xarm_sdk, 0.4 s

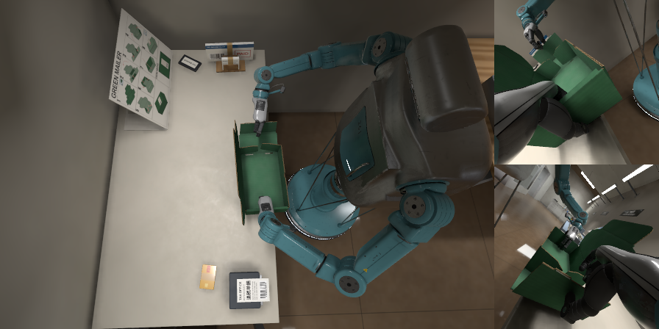R 429 -159 93, 7 38 -92, 17 91 38, 32, tips 16 15 108, 16 79 108, 6 44 74. L 410 156 15, 1 1 -100, -13 99 1, 14, tips 14 -28 125, 20 -53 123, 5 -60 123. Base. Camera 520 364 1218, -3 -32 -95, -100 2 3
right.set_servo_cartesian([428.6, -159.4, 92.7, 157.5, -0.3, 169.4])
right.set_gripper_position(279)
right.move_thumb(15.7, 14.7, 108.2)
right.move_index(16.1, 78.9, 107.6)
right.move_middle(6.3, 43.7, 74.0)
left.set_servo_cartesian([410.0, 156.4, 15.0, 179.3, 0.5, -172.7])
left.set_gripper_position(122)
left.move_thumb(13.8, -27.7, 125.2)
left.move_index(20.4, -53.4, 122.7)
left.move_middle(4.6, -59.6, 123.2)
base.move(0.0, 0.0, 0.0)

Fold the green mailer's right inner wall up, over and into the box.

right.set_servo_cartesian([430.8, -157.7, 66.5, 164.0, -0.5, 169.8])
right.set_gripper_position(274)
right.move_thumb(16.4, 15.7, 107.7)
right.move_index(16.1, 79.0, 107.7)
right.move_middle(6.3, 43.8, 73.6)
left.set_servo_cartesian([409.0, 156.0, 2.0, 179.1, 0.3, -172.8])
left.set_gripper_position(0)
left.move_thumb(15.9, -44.0, 121.3)
left.move_index(21.2, -54.7, 123.0)
left.move_middle(4.4, -61.4, 124.4)
base.move(-0.1, 0.1, 0.0)
